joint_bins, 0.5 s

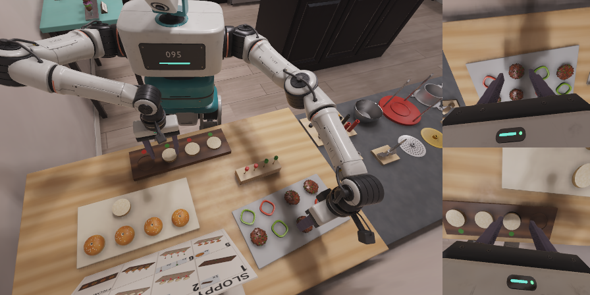R joints 112 22 -108 114 -74 74 -105, 363 -52 73, 0 0 -100, 20 -98 0, 74. L joints 98 27 -121 23 -63 87 -166, 629 417 67, 0 0 -100, 34 -94 0, 70. Torso joints 339. Base. Camera 774 89 736, -54 8 -84, 7 100 5

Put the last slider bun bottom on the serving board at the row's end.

123 155 119 76 130 143 51 148 128 128 128 128 128 128 128 140 128 128 128 128
